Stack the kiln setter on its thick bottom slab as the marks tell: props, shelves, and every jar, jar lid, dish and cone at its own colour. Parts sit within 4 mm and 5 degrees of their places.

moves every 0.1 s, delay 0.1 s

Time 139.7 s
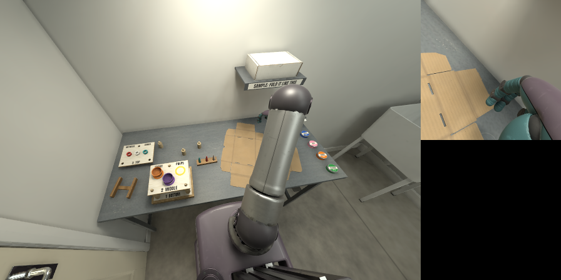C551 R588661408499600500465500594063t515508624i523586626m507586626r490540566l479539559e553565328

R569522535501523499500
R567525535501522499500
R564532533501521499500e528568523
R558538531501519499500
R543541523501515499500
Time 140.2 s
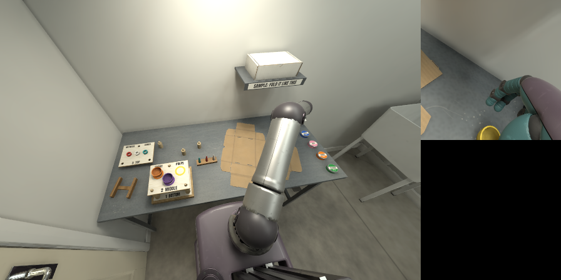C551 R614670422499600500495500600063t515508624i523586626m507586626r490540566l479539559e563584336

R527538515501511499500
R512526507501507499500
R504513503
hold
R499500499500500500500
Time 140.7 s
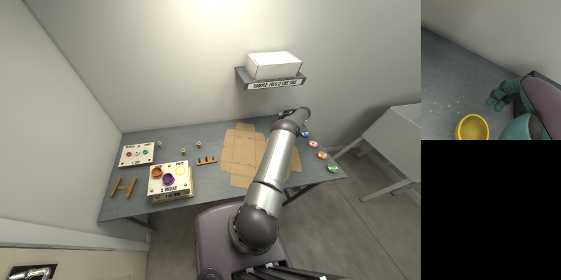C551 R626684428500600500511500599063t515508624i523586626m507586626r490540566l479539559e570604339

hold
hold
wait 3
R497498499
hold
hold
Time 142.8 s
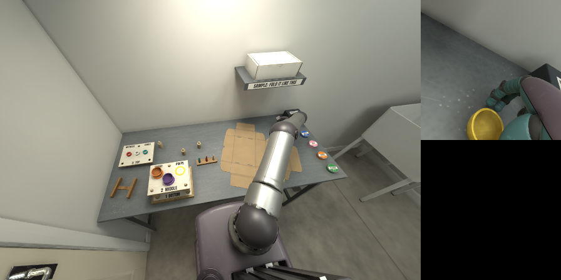C551 R625691428500600500511500599063t515508624i523586626m507586626r490540566l479539559e570607339

hold
Rt500505500i500496500m500495500
Rt500504500i500495500m500494500
Rt500504500m500494500
Rt500504500i500495500m500494500
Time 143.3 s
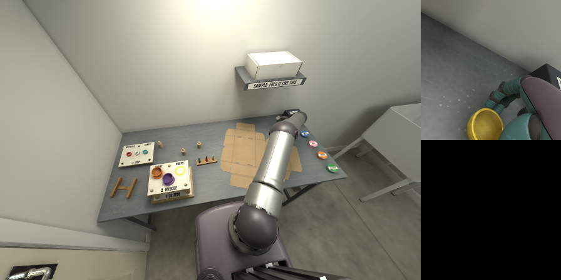C551 R625691428500600500511500599050t515514624i523580626m507578626r490540566l479539559e570607339

Rt500504500i500495500m500494500
Rt500499500i500495500m500499499
Rt500500499i500499500m500498499
Rt500506500i500498500m500496499r500500499
Rt500512499i500497499m500495499r500500497l500501498
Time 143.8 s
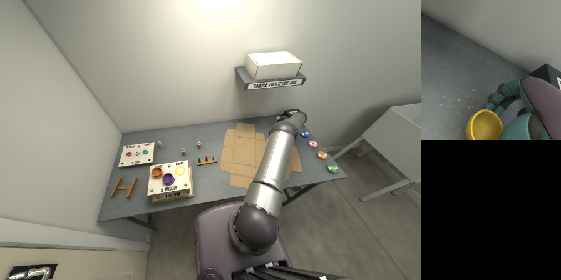C551 R625691428500600500511500599046t515513624i523575626m507575625r490540566l479539559e570607339

Rt501514499i500495499m500494499l501500497
R498491498r500500497l501501497
R496478497500499500500t501513498i499494499m499492498r500500497l501501498
R486463491500496500500r500500497l500500498
R470455482500492500500r500500497l500500498e477443496
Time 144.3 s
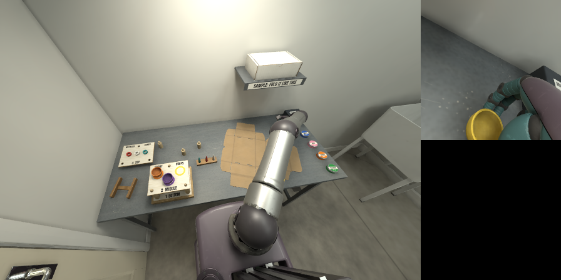C551 R625688427500600500511500599044t515516625i524575625m506575626r490540561l479540556e569605339

R453455472500488500500
R441461465500485500500m500493498r500501497l500501498
R435468461500484500500
R432474460499483500500
R430477460499481500500r499501498l500501498e472447473
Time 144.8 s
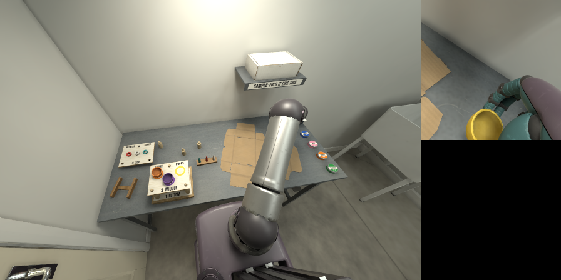C551 R605672416500600501493499600044t515516624i523575625m506574625r490541558l479541553e559577334

R430480459499480500500e474454472
R429483459499479501500e476459471
R430485458499479501500e478463470
R429486458499479501500e479466470
R430488458500478500500e480470470
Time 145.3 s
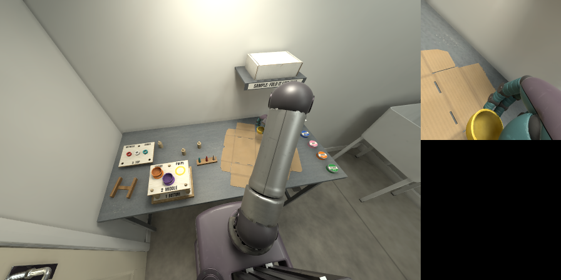C551 R575664399500600500465500594044t515516624i523575625m506574625r490542556l478542551e548557322

R429489458500478500500e480473471
R430490458500477500500
R430490458499477501500
R430491458499477501500t499512498r500502500
R430492458499477501500
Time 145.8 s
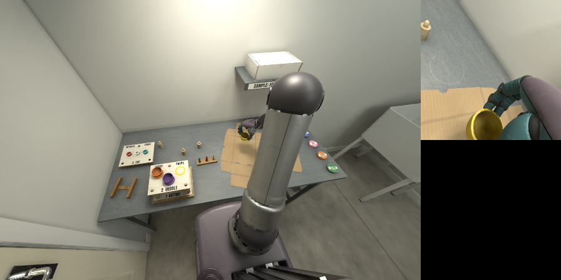C551 R546659382500600501437500577044t515516624i523575625m506574625r490542556l478542551e540545309

R429493459500477500500
R430493459500478500500
R430494459500478500500
R431495458499479501500
R430496458499479501500
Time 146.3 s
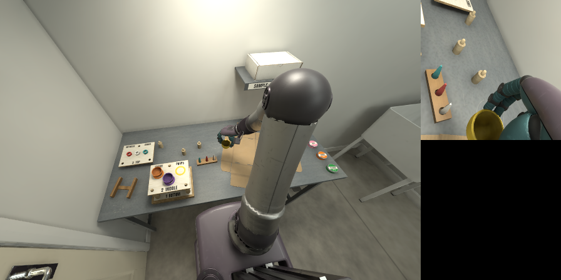C551 R513656363500600501414500550044t514516624i523575625m506574625r490543556l478542551e532538296

R431496458499480501500e483494483
R430496458500481500500t501513498
R430497458500482500500
R430498458500483500500
R431500458500483501500
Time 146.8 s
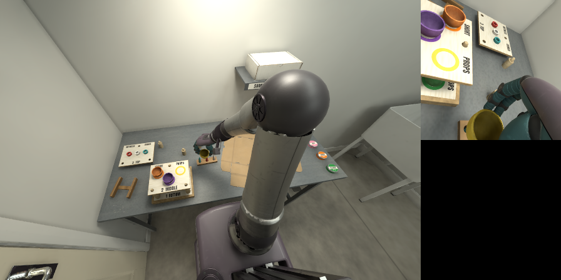C551 R483655346501600500403501524044t514516624i523575625m506574625r490543556l478542551e526535290

R432501459500485501500
R440504464500487501500
R453508471500491501500
R469509481500494501500
R485506489
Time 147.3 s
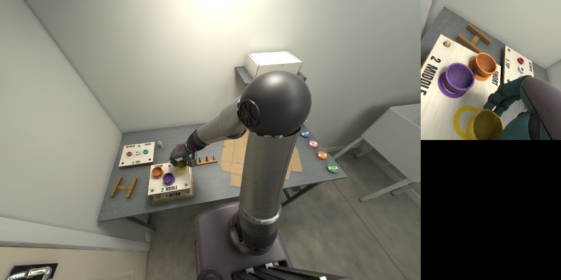C551 R461657333500600500400500508044t514516624i523575625m506574625r490543556l478542551e522536290

hold
hold
hold
hold
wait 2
R503500500
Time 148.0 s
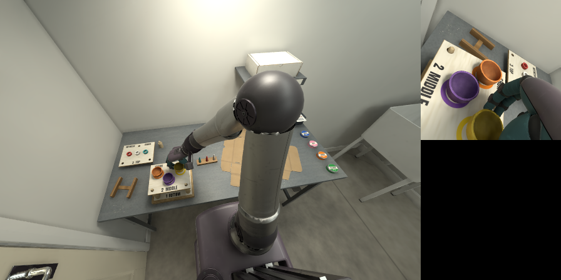C551 R458658331500600500400500506044t514516624i523575625m506574625r490543556l478542551e520537292

hold
hold
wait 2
R501503499
R500507499
R500509499
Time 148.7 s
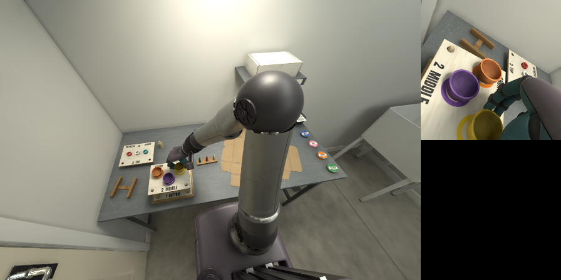C551 R459659331500600500400500506044t514516624i523575625m506574625r490543556l478542551e520537293

R500508499
R500505499
hold
hold
Rt502513498m501494499
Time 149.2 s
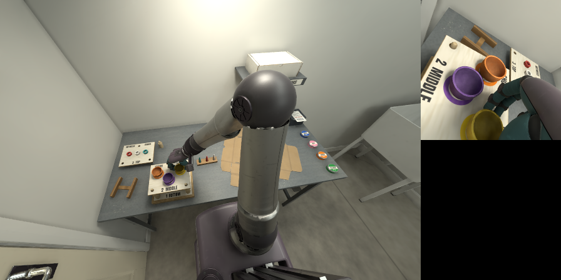C551 R458662331500600500400500506044t514516624i523575625m506574625r490543556l478542551e520538296

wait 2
Rt500506499i500497499m500497499
R501498499t499500500i499500500m499500500
Rt499498500i500502500m499502500
R501495500t500496500i500504500m500504500
R500486501500501500500t500494500i500507500m500508500r500499502l500499501
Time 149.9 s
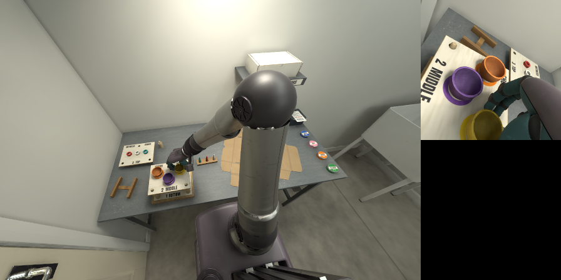C551 R458662331500600500400500506049t515513624i523577625m506577626r490543556l478542551e520538295

R497476505500502500500t500497500r500498506l501497503
R487473518500506500500i500503500r500499504l501498505
R476476532500509500500t500501500m500501499r500497504l500499503
R467484544500513500500r500499504l500500502
R463492549500515500500r500498503l500500502
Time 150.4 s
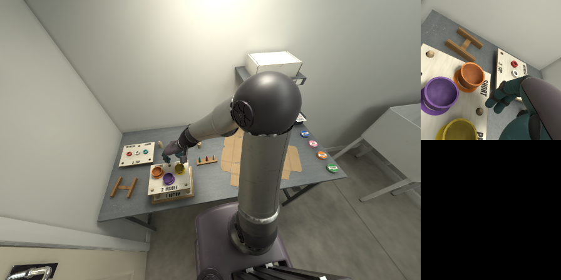C551 R453653339500600500401500513057t515510624i523583625m506583625r490540562l478539555e519537292

R462499551500517500500r500500502e467515521
R462504551500518500500r500500502l501500502e463518521
R463508550501518500500e460521519
R463511550501518500500l500500502e458524518
R464513549501519501500e455527516
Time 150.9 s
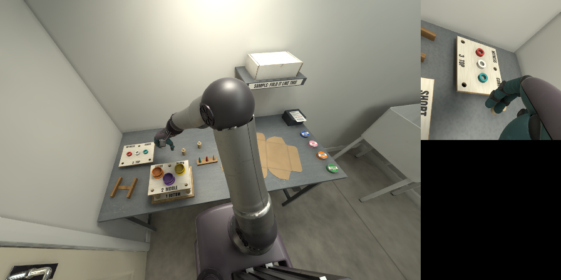C551 R437654360501600499407501537057t515511624i523583625m506583625r490540566l479539558e506543300

R463516549501519501500l500500501
R464520548501518501500
R465524546501517500500
R468530544501516500500
R471535540501515500500
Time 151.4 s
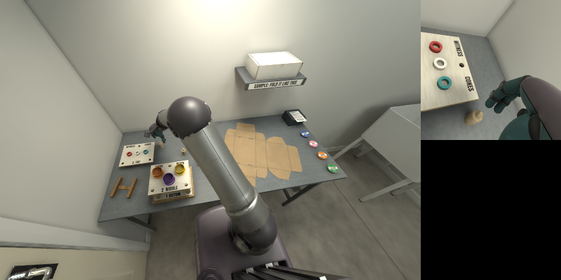C551 R421662380500600499420501560057t515511624i523583625m506583625r490540566l478539559e486557306

R478537530501512500500
R486535519501509501500
R494524509
hold
R501503500500501500500
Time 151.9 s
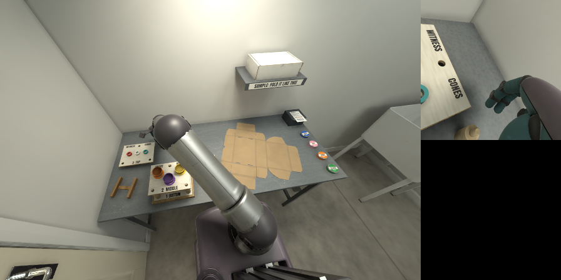C551 R413676391500600500429500571057t515511624i523583625m506583625r490540566l478539559e473574311

hold
R501499499
hold
hold
R502506499t500506500i500495500m500495500
R502515499
